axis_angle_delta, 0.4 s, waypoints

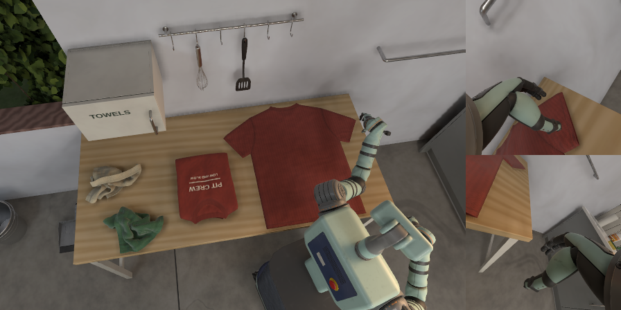R 422 27 876, 0 -1 -100, 78 63 -1, 60, tips 13 3 105, 18 75 105, 4 77 105. L 517 551 930, 2 11 -99, -47 -88 -11, 57, tips 13 -7 105, 18 -75 106, 4 -78 106. Base. Camera -452 -32 2335, 18 43 -89, 92 -38 0

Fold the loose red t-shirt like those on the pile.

right position: -2.6 7.0 1.2; rotation: 0.03 0.01 1.00 15.4; gripper: 4.8; thumb: 0.0 0.7 0.0; index: 0.0 -0.6 0.0; middle: 0.0 -0.7 0.0
left position: 1.5 4.1 -2.7; rotation: -0.34 0.13 -0.93 10.0; gripper: 3.5; thumb: 0.1 -1.6 -0.3; index: 0.0 1.2 -0.2; middle: 0.0 1.1 -0.1
base: 0.0 0.0 0.0
